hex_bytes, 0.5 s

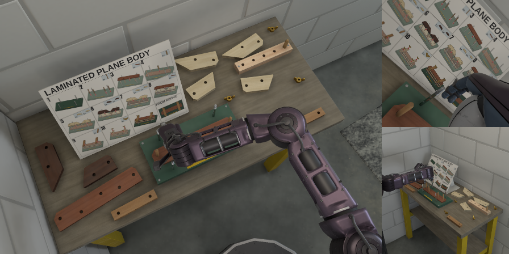R -59 1043 340, 0 100 0, -42 0 91, 62, tips 13 2 105, 19 76 106, 5 77 105, -8 34 55, -18 33 50. Base. Camera 1177, 1 94 35, 100 -1 0

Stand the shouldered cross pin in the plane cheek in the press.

2537F6827800800800A2380088D8047FF751804800774800800800800800800800800800800
